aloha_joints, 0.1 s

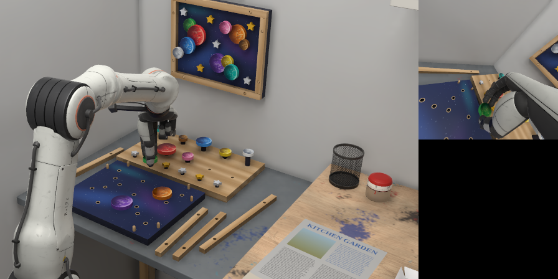R joints -13 12 98 13 45 -55, 649 210 97, 0 -2 -100, 77 64 -1, 34, tips 22 39 176, 34 94 177, 9 95 177, -15 60 79, -31 59 72. Torso joints 340. Base. Camera -470 -688 886, 75 47 -46, 55 -84 3
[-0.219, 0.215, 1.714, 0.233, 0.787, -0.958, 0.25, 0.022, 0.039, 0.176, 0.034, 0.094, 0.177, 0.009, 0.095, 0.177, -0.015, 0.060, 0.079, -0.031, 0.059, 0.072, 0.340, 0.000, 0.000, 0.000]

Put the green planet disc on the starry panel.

[-0.255, 0.215, 1.727, 0.309, 0.845, -1.138, 0.14, 0.022, 0.049, 0.174, 0.033, 0.091, 0.176, 0.009, 0.089, 0.175, -0.015, 0.061, 0.079, -0.030, 0.059, 0.072, 0.340, 0.000, 0.000, 0.000]
